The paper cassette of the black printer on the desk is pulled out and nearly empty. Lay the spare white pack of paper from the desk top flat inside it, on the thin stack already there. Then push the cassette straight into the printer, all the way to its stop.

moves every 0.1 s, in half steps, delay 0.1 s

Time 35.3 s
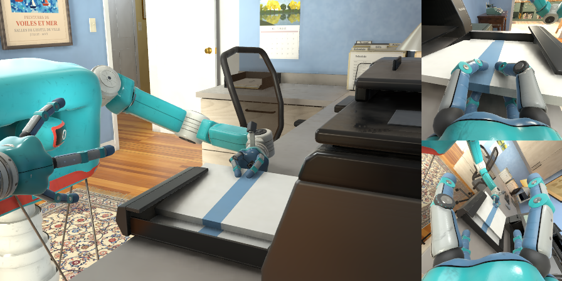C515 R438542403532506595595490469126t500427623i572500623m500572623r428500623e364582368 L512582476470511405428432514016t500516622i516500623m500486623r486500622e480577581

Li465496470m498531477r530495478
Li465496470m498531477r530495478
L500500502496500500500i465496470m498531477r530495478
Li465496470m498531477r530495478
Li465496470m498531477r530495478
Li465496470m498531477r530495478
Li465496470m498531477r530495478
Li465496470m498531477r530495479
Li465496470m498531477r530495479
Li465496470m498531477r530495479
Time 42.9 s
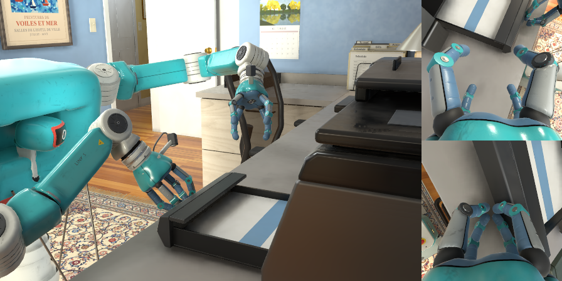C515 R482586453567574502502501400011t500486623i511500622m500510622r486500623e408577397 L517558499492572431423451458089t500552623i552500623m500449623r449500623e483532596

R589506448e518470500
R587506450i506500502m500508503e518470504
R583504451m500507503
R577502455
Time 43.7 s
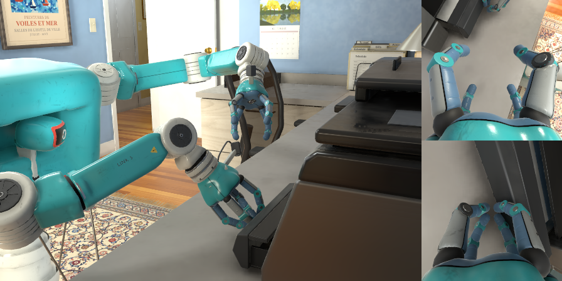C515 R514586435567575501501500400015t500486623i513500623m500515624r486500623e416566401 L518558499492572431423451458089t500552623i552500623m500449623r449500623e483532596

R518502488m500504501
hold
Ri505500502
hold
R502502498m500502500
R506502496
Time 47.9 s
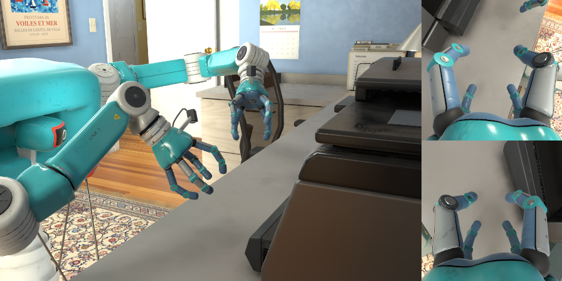C515 R491571447567574501502499400067t500459623i539500624m500540623r460500624e414567397 L518559499492572431423451458089t500552623i552500623m500449623r449500623e483532596

hold
hold
hold
hold
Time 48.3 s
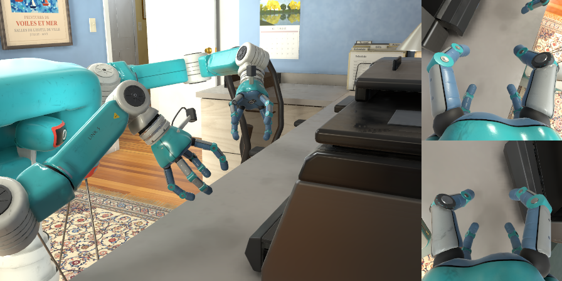C515 R491571447567574501502500400074t500456623i544500623m500544623r456500623e414567397 L518559499492572431423451458089t500552623i552500623m500449623r449500623e483532596

hold
hold
hold
hold
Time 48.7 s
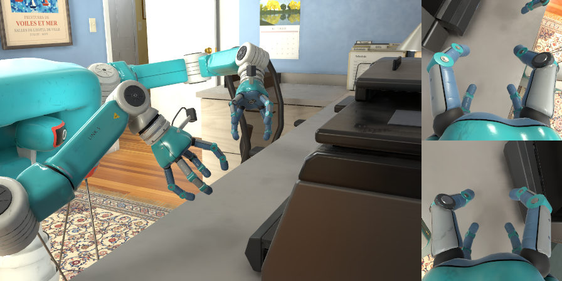C515 R491571447567574501502500400074t500456623i544500623m500544623r456500623e414567397 L518559499492572431423451458089t500552623i552500623m500449623r449500623e483532596

hold
hold
hold
hold
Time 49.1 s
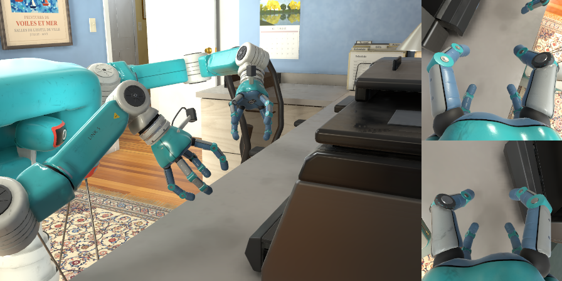C515 R491571447567574501502500400074t500456623i544500623m500544623r456500623e414567397 L518559499492572431423451458089t500552623i552500623m500449623r449500623e483532596

done
